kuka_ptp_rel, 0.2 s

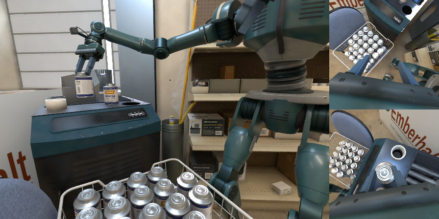R joints 58 59 -29 52 77 -84 -47, 560 -568 974, 44 21 -87, 46 -89 2, 44. L joints 103 32 -86 125 -87 64 -156, 352 -25 1066, 16 -49 -86, -95 -31 0, 80. Torso joints 391. Camera 744 141 941, -65 -73 -20, -74 67 -1

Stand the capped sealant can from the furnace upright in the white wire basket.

R: PTP_REL {A1 -3.36, A2 1.25, A3 0.98, A4 5.53, A5 0.93, A6 1.09, A7 4.69}
R: GRIP(33.7)
L: PTP_REL {A1 0.01, A2 0.05, A3 0.02, A4 0.07, A5 0.00, A6 0.00, A7 0.02}
